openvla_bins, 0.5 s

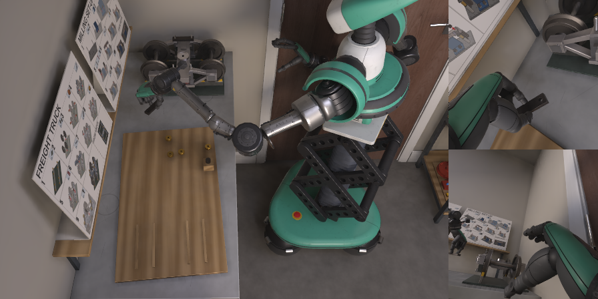R 219 -373 1805, -96 29 -3, -21 -75 -62, 96, tips 15 -12 123, 21 106 124, 4 106 125, -13 107 122, -28 104 102. L -260 -167 1630, 0 61 80, 84 43 -33, 7, tips 15 -30 124, 16 -60 125, 6 -45 63, -10 -43 56, -22 -42 51. Base. Camera 1299, -1 -61 -79

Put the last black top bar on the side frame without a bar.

128 128 128 128 128 128 255 128 128 128 128 128 128 128 128 128 128 128 128 128 128 128 155 73 139 130 170 185 0 128 128 128 128 128 128 128 128 128 128 128 128 128 128 128 128 128 128
